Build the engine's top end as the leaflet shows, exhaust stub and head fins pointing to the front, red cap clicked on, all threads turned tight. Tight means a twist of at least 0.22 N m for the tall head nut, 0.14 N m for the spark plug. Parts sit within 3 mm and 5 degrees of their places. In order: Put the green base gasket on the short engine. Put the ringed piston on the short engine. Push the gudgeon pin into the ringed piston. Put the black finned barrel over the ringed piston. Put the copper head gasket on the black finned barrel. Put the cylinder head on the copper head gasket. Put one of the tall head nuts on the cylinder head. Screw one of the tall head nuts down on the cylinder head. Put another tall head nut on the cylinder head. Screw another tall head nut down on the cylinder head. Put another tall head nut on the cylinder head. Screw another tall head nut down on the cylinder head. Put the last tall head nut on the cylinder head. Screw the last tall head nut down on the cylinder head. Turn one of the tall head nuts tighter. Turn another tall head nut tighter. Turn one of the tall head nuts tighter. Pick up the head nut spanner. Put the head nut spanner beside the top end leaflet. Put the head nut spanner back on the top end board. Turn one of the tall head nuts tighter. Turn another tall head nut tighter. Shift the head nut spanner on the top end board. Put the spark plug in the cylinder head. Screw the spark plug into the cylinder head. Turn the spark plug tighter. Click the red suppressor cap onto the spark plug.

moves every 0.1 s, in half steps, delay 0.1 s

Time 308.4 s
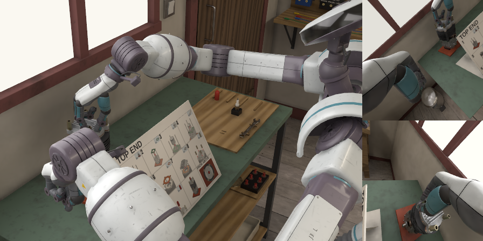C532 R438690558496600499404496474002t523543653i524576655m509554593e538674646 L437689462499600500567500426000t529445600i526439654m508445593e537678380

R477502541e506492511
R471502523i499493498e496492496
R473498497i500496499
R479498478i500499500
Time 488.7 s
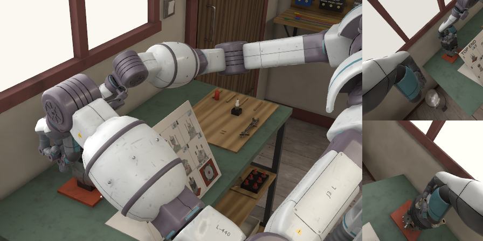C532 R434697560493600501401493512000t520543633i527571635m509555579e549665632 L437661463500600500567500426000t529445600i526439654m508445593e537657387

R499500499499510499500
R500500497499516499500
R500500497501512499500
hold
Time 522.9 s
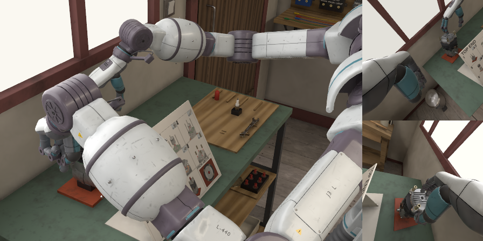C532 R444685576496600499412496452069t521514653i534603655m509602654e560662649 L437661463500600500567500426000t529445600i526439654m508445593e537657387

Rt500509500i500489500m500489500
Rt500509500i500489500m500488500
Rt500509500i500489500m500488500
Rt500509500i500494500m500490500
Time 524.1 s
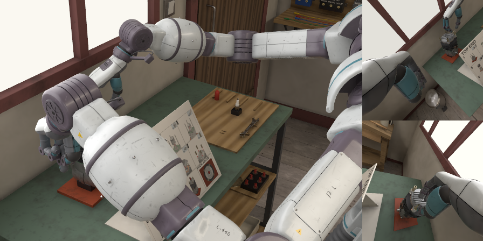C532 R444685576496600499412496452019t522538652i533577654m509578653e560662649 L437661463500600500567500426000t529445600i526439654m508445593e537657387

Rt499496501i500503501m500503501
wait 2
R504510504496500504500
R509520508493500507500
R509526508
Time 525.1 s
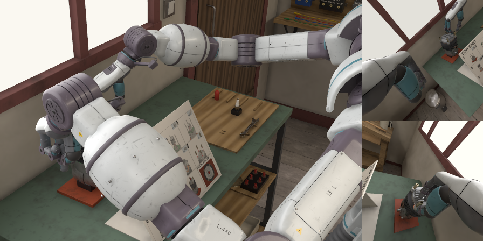C532 R445690577493600495413491452024t521536653i533580655m509581654e564666651 L437660463499600500567500426000t529445600i526439654m508445593e537657387

hold
hold
R500498500
hold
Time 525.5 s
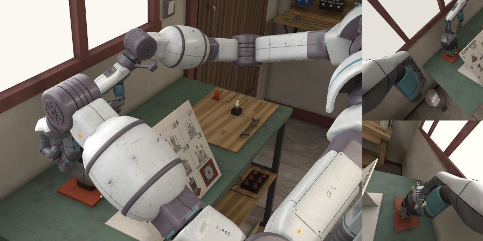C532 R445692577493600495413491452024t521536653i533580655m509581654e565666652 L437661463500600500567500426000t529445600i526439654m508445593e537657387

hold
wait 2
Rt500501500i500498500m500499500
Rt500504500i500495500m500496500
hold
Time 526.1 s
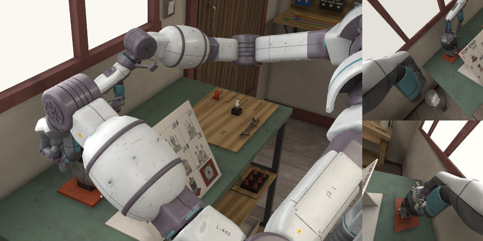C532 R445692577493600495413491452023t521536653i533579655m509580654e565666652 L437661463500600500567500426000t529445600i526439654m508445593e537657387

Rt500504500i500495500m500496500
Rt500503500i500495500m500496500
Rt500503500i500495500m500496500
Rt500503500i500495500m500496500
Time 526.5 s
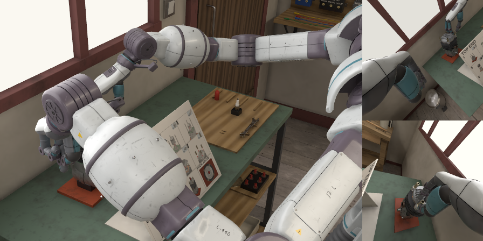C532 R445692577493600495413491452014t521540653i533573655m509576654e565666652 L437661463500600500567500426000t529445600i526439654m508445593e537657387

Rt500503500i500494500m500495500
Rt500503500i500494500
Rt500504500i500499499m500498500
Rt500504500m500501500
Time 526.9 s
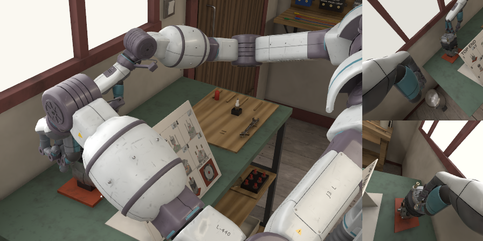C532 R445692577493600495413491452005t522544653i534567655m509571655e565666652 L437661463500600500567500426000t529445600i526439654m508445593e537657387

Rt500502499i500496499m500498499
Rt500506498i499493499m500496498
Rt501508497i499491498m500493497
hold
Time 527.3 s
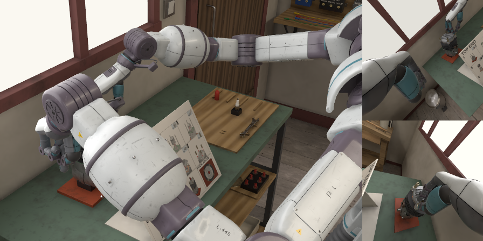C532 R445692577493600495413491452003t522545653i534566655m509570654e565666652 L437661463500600500567500426000t529445600i526439654m508445593e537657387

Ri499494498m500495499
hold
Ri498495498
Rm499496498
Rt501511497i498493497m499495497
Rt502520493i497489495m499491495
Rt503527489i496485494m499488494
R500500500t502524491i496487495m499489495
Rt502519493i497489496m500492496
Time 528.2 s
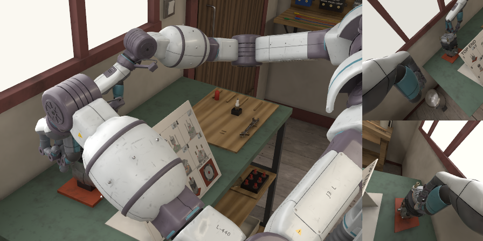C532 R445692577493600495412491452000t522547652i534564654m508567653e565666652 L437661463500600500567500426000t529445600i526439654m508445593e537657387

Rt502520492i496489495m500492496
Rt502522492i496488495m500491496
Rt502523491m499491495
R500500500500506500500t503526490i496485494m499489495
R499500499500514500500t503528488i496484493m499488494
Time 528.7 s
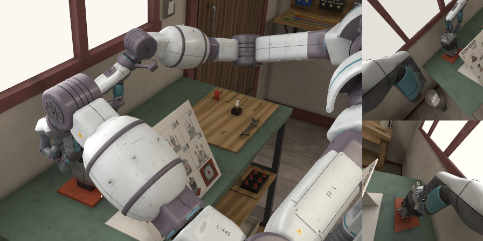C532 R445692577493600495412491453000t522547652i534565655m508567653e565666652 L437661463499600500567500426000t529445600i526439654m508445593e537657387

R497500500501518501500t504528488i496483493m500487494
R497500500501520501500i496484493
R497500500500520500500
R499500499500518500500
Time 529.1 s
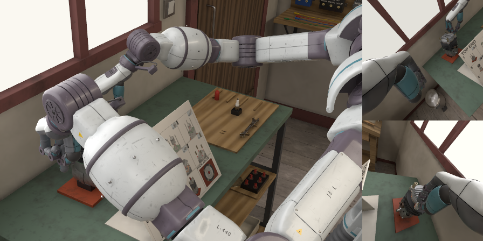C532 R445692577492600497407491465000t521547652i534563655m509567654e565667652 L437661463499600500567500426000t529445600i526439654m508445593e537657387

R499500499500512500500
hold
hold
R500500500500506500500
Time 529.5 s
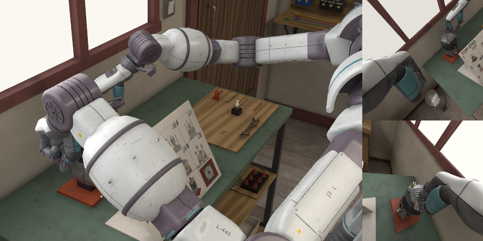C532 R445692577491600497405491471000t521547652i534563655m509567654e565667651 L437661463500600500567500426000t529445600i526439654m508445593e537657387

R500500500500512500500
R500500500500514500500
R500500500500514500500
hold
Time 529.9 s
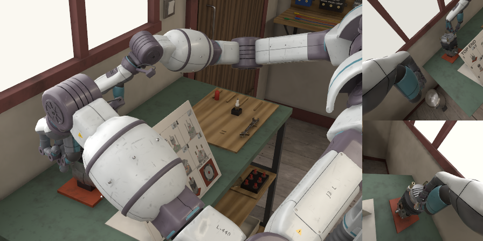C532 R445692577491600498403491478000t520547652i534563654m509568654e565668651 L437661463500600500567500426000t529445600i526439654m508445593e537657387

hold
hold
R500500500500506497500i496486494m498485492
R500500500499512499500
R500500500500516500500
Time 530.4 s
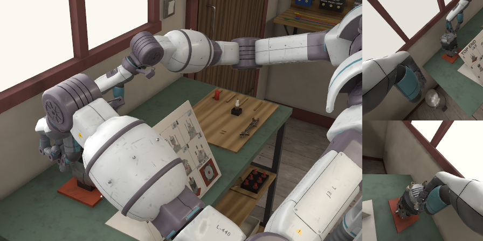C532 R445692577491600499402491482000t520547652i534562654m509568654e564668650 L437661463500600500567500426000t529445600i526439654m508445593e537657387

R500500500500514500500
hold
R500500500500504500500t508528488i495489495
hold
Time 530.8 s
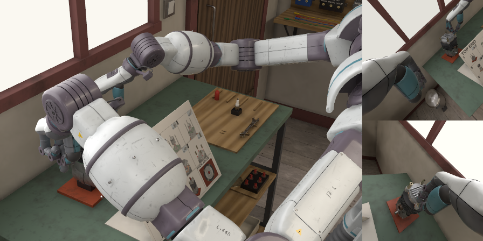C532 R445692577491600499401491491000t519548652i535560654m509568654e564669649 L437661463500600500567500426000t529445600i526439654m508445593e537657387

hold
R500500500500506500500e497492500
R499500501500512500500
R499500501500514500500
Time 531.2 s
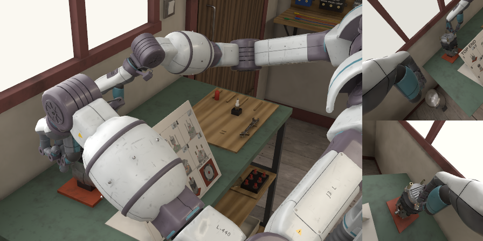C532 R445692577491600499401491493000t519548652i533562654m509569655e564669649 L437661463500600500567500426000t529445600i526439654m508445593e537657387

R499500501501514499500
R499500501501510499500t510528488i497487494m498483491
hold
hold
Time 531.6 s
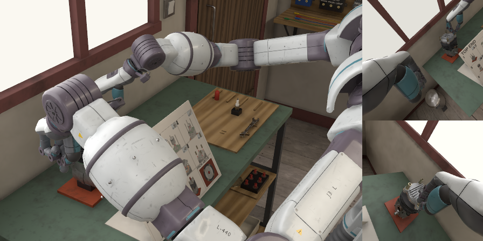C532 R445692577491600500400491501000t518548652i533561654m508569655e562669648 L437661462500600500567500426000t529445600i526439654m508445593e537657387

Rt506526489m501495497
R496502499500500500500t505525489m501498499
Ri497494497
R494502497i497493497m500496499
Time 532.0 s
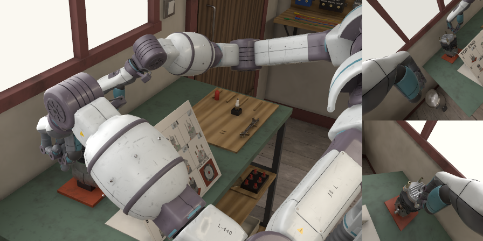C532 R447692577492600501400492502000t520553651i533555651m507557649e563669648 L438660463499600500567500426000t529445600i526439654m508445593e537657387

hold
Rt507523490
R497502500i497491496m500495497
Ri497492497
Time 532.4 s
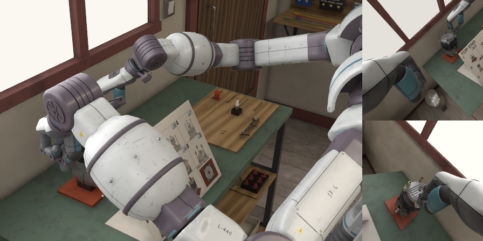C532 R447692577492600501400492502000t518554650i533555652m508558650e563669648 L438660463499600500567500426000t529445600i526439654m508445593e537657387

Ri497492496m499496497
Rt507521489i497492496m498496498
Ri498491496
R499500499t506520489i499494497m499496498
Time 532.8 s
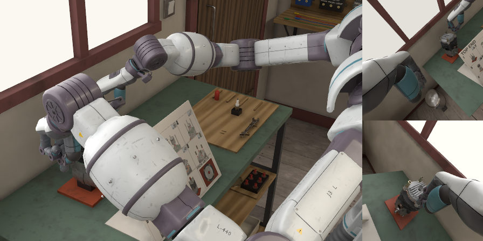C532 R447692578492600501400492502000t520555650i533554652m506558650e563669648 L437661463499600500567500426000t529445600i526439654m508445593e537657387

Rt505519489i499495497m499497498
Rt504518490i499496498
Rt504517490m500498499
Rt504517490
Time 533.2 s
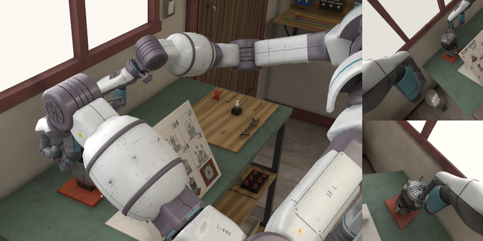C532 R447693578492600501400492502000t520557648i535555652m504558650e564669649 L437660463499600500567500426000t529445600i526439654m508445593e537657387

Rt503516491i500496499m500499500
Rt502506495i502503501m500504502
Rt500488501i505517504m499516505
Rt499475503i505528505m499524506
Ri505527504m500522505
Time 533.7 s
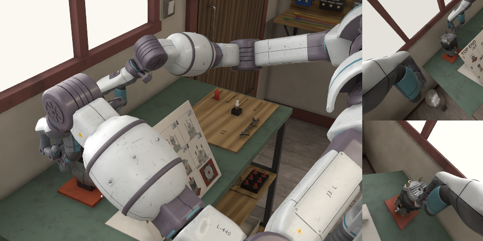C532 R447693578492600501400492502000t519555647i535556653m504562651e564669649 L437660463499600500567500426000t529445600i526439654m508445593e537657387

Ri502520501m501513502
Rt500494501i499510499m502505500
Rt501499501i497503499m502501499
Rt501501501m502499499
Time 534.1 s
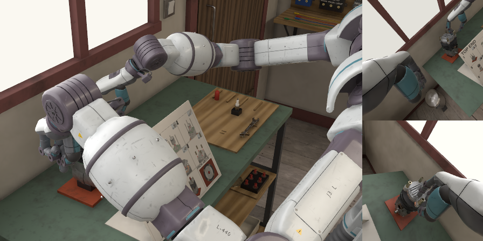C532 R447692578492600500400492502033t519531651i539584656m505585656e563669648 L437661463500600500567500426000t529445600i526439654m508445593e537657387

Rt501502501i498498499m502498499
Rt501502501i498498499m502498500
Rt501501501
Rt501501501m501499500
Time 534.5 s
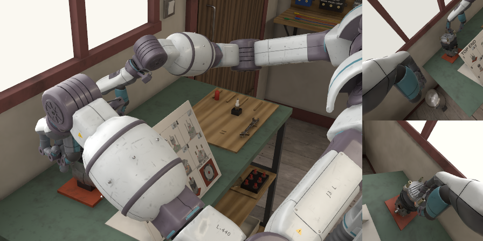C532 R447692578492600501400492502029t520533652i536582655m507583655e563669648 L437661463500600500567500426000t529445600i526440654m508445593e537657387

R499496499i499500500
R493474499
R490452499m501500500
R493444499499500501500i499499500m501499500
R499456499
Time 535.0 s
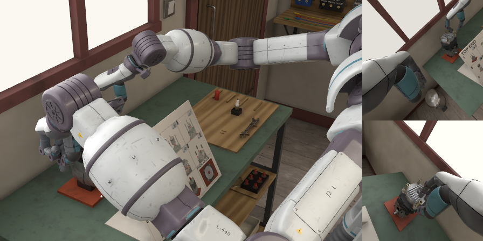C532 R446687578492600501400492502028t520534653i534582655m508582655e562667648 L437661463499600500567500426000t529445600i526439654m508445593e537657387

R500476500
R499490501
hold
hold
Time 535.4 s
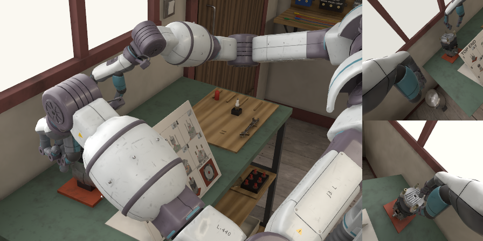C532 R446681577491600500400491502027t520534653i534581655m509581655e560664648 L437661463500600500567500426000t529445600i526439654m508445593e537657387

hold
Rt501496502i500507502m500496497
Rt501481503i497523503m498481483
Rt501469502i495537501m498474462
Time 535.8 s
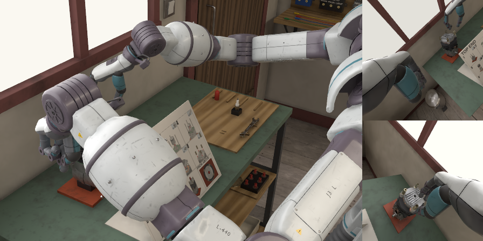C532 R445681577491600500400491502030t521532654i534585656m509579653e560664648 L437661463500600500567500426000t529445600i526439654m508445593e537657387

Rt501459498i493539497m500478447
Rt500469496i493527495m501490461
Rt500481496i492513496
Ri495504498m501500494
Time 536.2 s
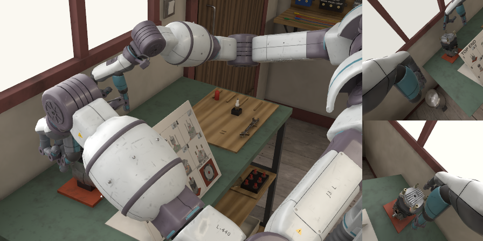C532 R445681577491600500400491502079t521491653i526627654m508553600e560664648 L437661463500600500567500426000t529445600i526439654m508445593e537657387

Rm500501495
Rm500501495
Rm500501497
hold
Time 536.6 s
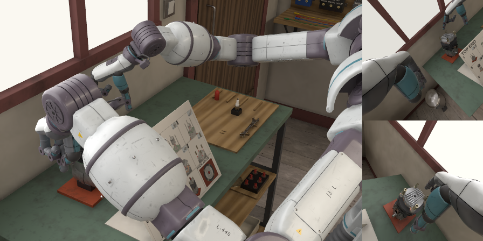C532 R445681577491600500400491502085t521486652i522630653m508554593e560664648 L437661463500600500567500426000t529445600i526439654m508445593e537657387

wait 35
R517498523500490500500t500508502i499491502
R535494548501480499500t500511502i499488502e545492551
R552492574501470499500t500514501i500486501e566488573
R561488584499464499500t500512500i500488500e579488576
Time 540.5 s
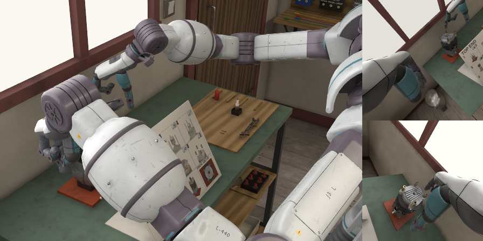C532 R449681582492600500400492495076t521492653i521622654m509554593e565664653 L437661462500600500567500426000t529445600i526439654m508445593e537657387

R567492593497462497500t500510500i500489500e588490576
R566488591499460499500t500510500i500490499
R566490588500460497500t500509499i500489494
R564492587498462496500t500510493i501490488
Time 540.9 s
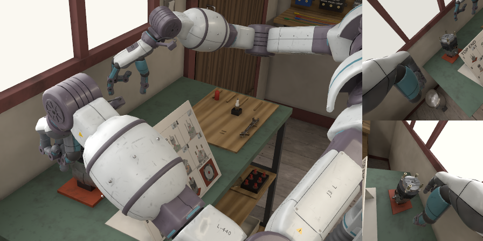C532 R462678600492600498405492469054t522506653i521607654m509554593e582661668 L437660463499600500567500426000t529445600i526439654m508445593e537657387

R566496586498462496500t502511486i503490484
R567502581500460497500t502510482i503491486
R568510571499460499500t502506487i502491492
R569518564497460497500t501506492i502490497
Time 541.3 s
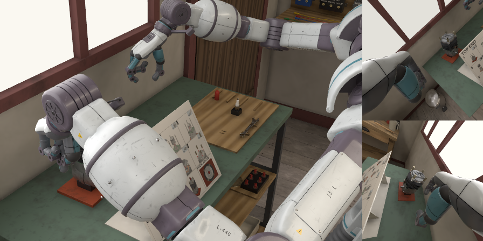C532 R476678617493600497417493444033t524520641i524593638m509554593e597659678 L437661463499600500567500426000t529445600i526439654m508445593e537657387

R568526559498462496500t500508497i501495500
R568532553500462497500t500510499i501495500
R571534550500460497500t500508500i500497500e552498517
R572536548500460497500t501500500i500496499e548496516
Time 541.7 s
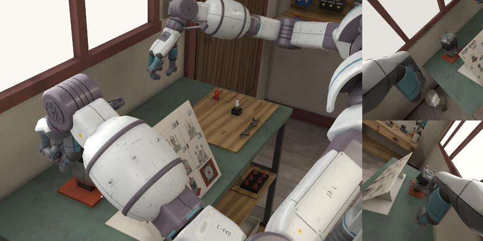C532 R490682629495600495436493424020t524529633i526584635m509554593e610660683 L437661463499600500567500426000t529445600i526439654m508445593e537657387

R571534550500460497500t501501498i501492497m500500497
R571536550500460497500t500498500i500500501m500501500
R571536550500462497500t499503500m500500501
R569536549500462497500t500504499i500499500m500500501
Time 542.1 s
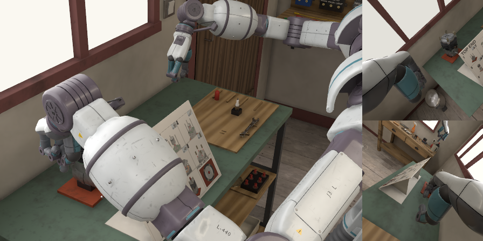C532 R505690640496600495460494409014t525532632i526578634m509554591e620659686 L437661463499600500567500426000t529445600i526439654m508445593e537657387

R571536550500460497500t500510497i501491496m500499496
R572534548500460497500t500501500i500501500m499500500
R571536547500460497500m500500501
R570536544500460497500
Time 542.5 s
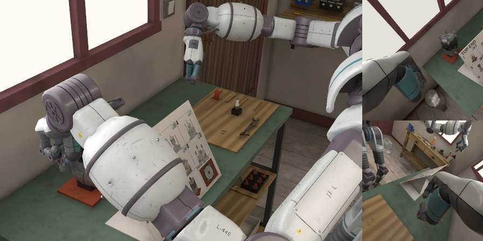C532 R520697650498600494487494401006t525539631i527575633m508554590e628659688 L437661463499600500567500426000t529445600i526439654m508445593e537657387

R570540539500460497500e527492506
R573540533500462497500
R572542524500462497500
R573542520500460497500
